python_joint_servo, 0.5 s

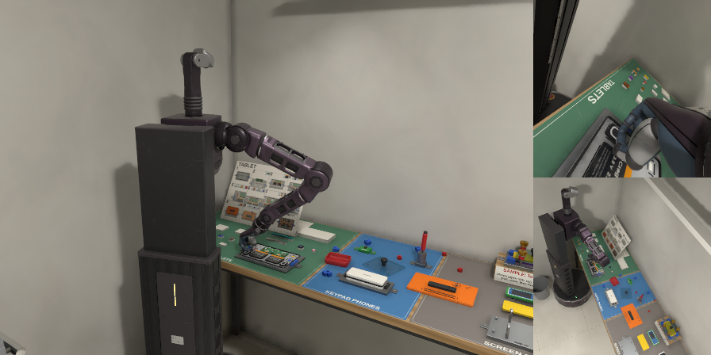R joints 0 71 -76 123 6 -17 14, 152 -166 10, 0 0 -100, 33 94 0, 0, tips 14 33 90, 16 42 91, 6 37 54, -8 35 49, -18 34 44. Torso joints 787. Base. Camera -1352 -612 754, 94 23 -27, 24 -97 1
arm.servo_j([-0.003, 1.246, -1.327, 2.154, 0.108, -0.300, 0.239])
arm.gripper.move(0.000)
arm.move_thumb(0.014, 0.033, 0.090)
arm.move_index(0.016, 0.042, 0.091)
arm.move_middle(0.006, 0.037, 0.054)
arm.move_ring(-0.008, 0.035, 0.049)
arm.move_little(-0.018, 0.034, 0.044)
torso.move(0.787)
base.move(0.000, 0.000, 0.000)

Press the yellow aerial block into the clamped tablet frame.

arm.servo_j([-0.008, 1.272, -1.318, 2.198, 0.105, -0.320, 0.246])
arm.gripper.move(0.004)
arm.move_thumb(0.014, 0.027, 0.091)
arm.move_index(0.015, 0.052, 0.092)
arm.move_middle(0.006, 0.037, 0.063)
arm.move_ring(-0.008, 0.034, 0.053)
arm.move_little(-0.018, 0.033, 0.050)
